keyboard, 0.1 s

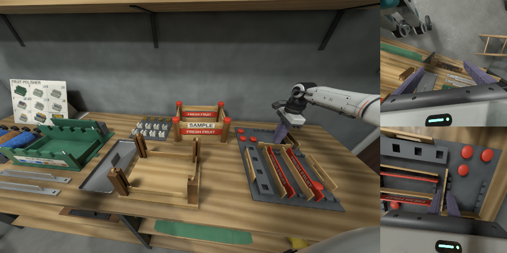R 445 445 482, 0 100 -1, 13 1 99, 19. L -464 228 77, 0 100 0, -94 0 -34, 128. Base. Camera 526, 0 60 80, 100 0 0

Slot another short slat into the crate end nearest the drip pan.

R> f6 w1
